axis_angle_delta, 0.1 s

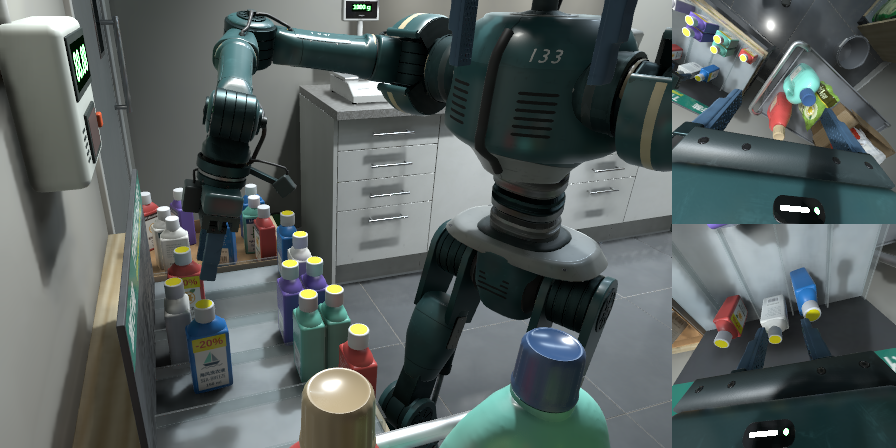R 545 -169 177, 22 -10 -97, 41 91 0, 47. L 438 199 479, 0 0 -100, 0 100 0, 110. Base. Camera 834 409 529, -61 -67 -42, -74 67 1

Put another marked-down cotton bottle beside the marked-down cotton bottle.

right position: 2.3 -2.9 0.3; rotation: -0.70 -0.70 -0.16 0.2
left position: 0.0 0.0 0.0
